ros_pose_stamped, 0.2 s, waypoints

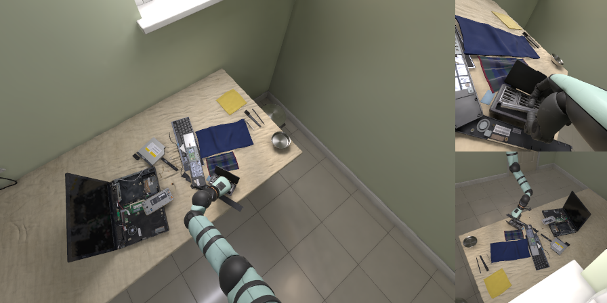R 416 -114 795, 0 0 -100, 20 -98 0, 0, tips 15 35 108, 21 53 110, 5 45 64, -12 42 58, -28 39 52. Base. Camera 246 -34 1726, 30 -22 -93, -59 -81 0
pose: {position: {x: 0.4158, y: -0.1144, z: 0.7951}, orientation: {x: -0.995, y: -0.102, z: 0.002, w: 0.000}}
gripper: {position: 0.0000}
thumb: {thumb_x: 0.0149, thumb_y: 0.0348, thumb_z: 0.1082}
index: {index_x: 0.0214, index_y: 0.0530, index_z: 0.1096}
middle: {middle_x: 0.0050, middle_y: 0.0448, middle_z: 0.0644}
ring: {ring_x: -0.0117, ring_y: 0.0425, ring_z: 0.0575}
little: {little_x: -0.0276, little_y: 0.0394, little_z: 0.0525}
base: {forward: 0.0000, left: 0.0000, turn_left: 0.000}

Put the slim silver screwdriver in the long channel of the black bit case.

pose: {position: {x: 0.4161, y: -0.1140, z: 0.7910}, orientation: {x: -0.996, y: -0.084, z: 0.002, w: 0.000}}
thumb: {thumb_x: 0.0165, thumb_y: 0.0382, thumb_z: 0.1069}
index: {index_x: 0.0214, index_y: 0.0492, index_z: 0.1075}
ring: {ring_x: -0.0116, ring_y: 0.0426, ring_z: 0.0575}
little: {little_x: -0.0274, little_y: 0.0395, little_z: 0.0525}
base: {forward: 0.0001, left: -0.0001, turn_left: 0.000}
